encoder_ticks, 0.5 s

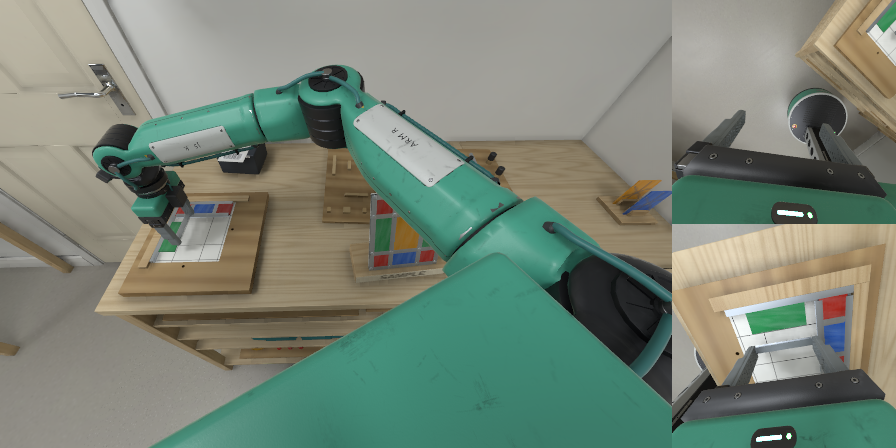R joints 93 -2 -103 68 -82 79 5, 626 114 64, 0 0 -100, 89 -45 0, 81. L joints 127 83 -100 127 110 -108 47, 384 402 274, 0 0 -100, 0 -100 0, 110. Torso joints 584. Base. Head -28 52. Camera 121 -32 548, 54 -29 -79, -47 -88 0
3107,2030,877,2819,1112,2947,2109,81,3489,2988,911,3495,3302,819,2586,110,584,0,0,2048,1729,2637

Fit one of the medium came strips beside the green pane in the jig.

3099,2019,875,2809,1107,2940,2106,71,3489,2989,911,3495,3302,820,2586,110,584,0,0,2048,1730,2637
